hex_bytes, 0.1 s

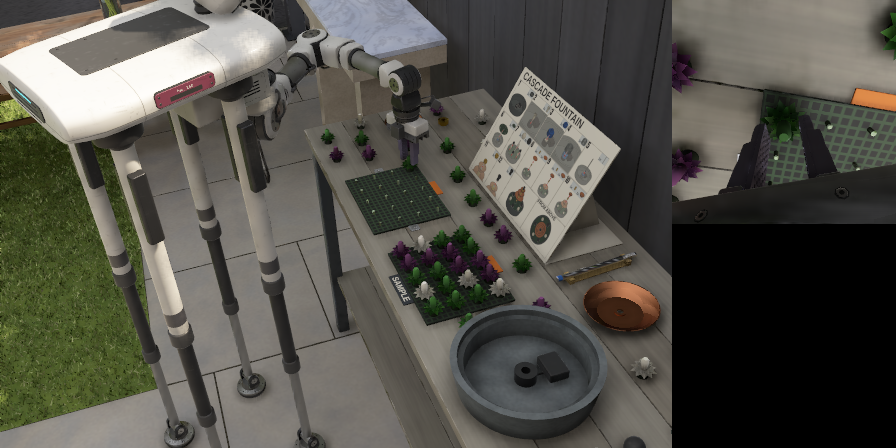R 83 1092 1716, 0 100 -1, 63 -1 -78, 29. Base. Camera 1959, -6 60 80, 99 10 0

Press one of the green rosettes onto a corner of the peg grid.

8077F77F5800800800B96800800800
